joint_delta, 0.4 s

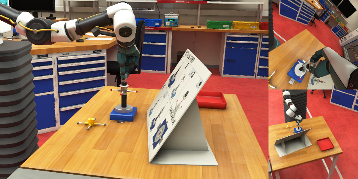R joints 61 14 49 47 -108 -81, 600 -261 167, 0 0 -100, 11 99 0, 14, tips 15 33 124, 23 63 125, 6 63 125, -11 43 56, -22 42 51. Torso joints 408. Base. Camera 619 -1398 437, 2 96 -28, 100 -1 2

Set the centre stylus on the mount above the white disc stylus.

R524496448489497445486t500512497i499496499m500492497r500500500l500500500 B500500500
